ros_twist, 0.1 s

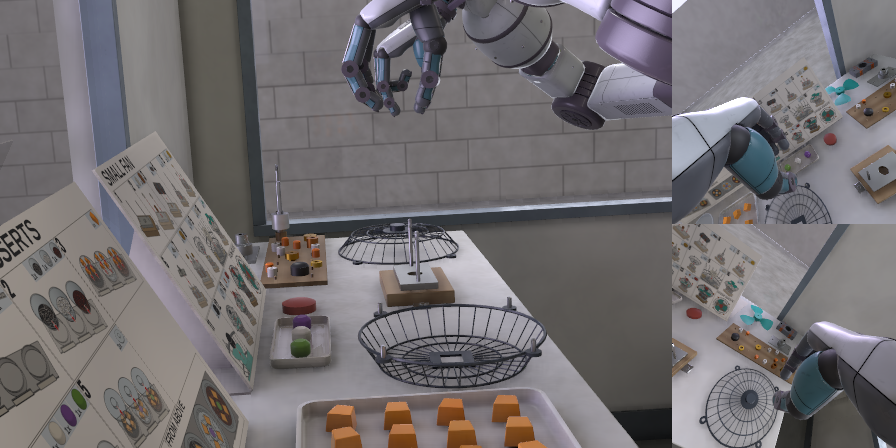R 659 -373 265, -3 1 -100, 100 9 -3, 11, tips 21 36 153, 23 80 155, 9 55 93. L 682 88 313, 0 0 -100, -100 0 0, 40, tips 22 -28 153, 30 -88 154, 6 -88 154. Base. Camera 707 1263 386, 5 -98 -20, -100 -4 -5

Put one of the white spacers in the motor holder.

right_twist: {linear: {x: 0.117, y: 0.044, z: -0.052}, angular: {x: 0.02, y: 0.07, z: 0.40}}
right_gripper: {position: 0.011}
right_thumb: {thumb_x: 0.000, thumb_y: 0.000, thumb_z: 0.000}
right_index: {index_x: 0.000, index_y: 0.000, index_z: 0.000}
right_middle: {middle_x: 0.000, middle_y: 0.000, middle_z: 0.000}
left_twist: {linear: {x: 0.000, y: 0.000, z: 0.000}, angular: {x: 0.00, y: 0.00, z: 0.00}}
left_gripper: {position: 0.040}
left_thumb: {thumb_x: 0.000, thumb_y: 0.000, thumb_z: 0.000}
left_index: {index_x: 0.000, index_y: 0.000, index_z: 0.000}
left_middle: {middle_x: 0.000, middle_y: 0.000, middle_z: 0.000}
cmd_vel: {linear: {x: 0.000, y: 0.000}, angular: {z: 0.00}}
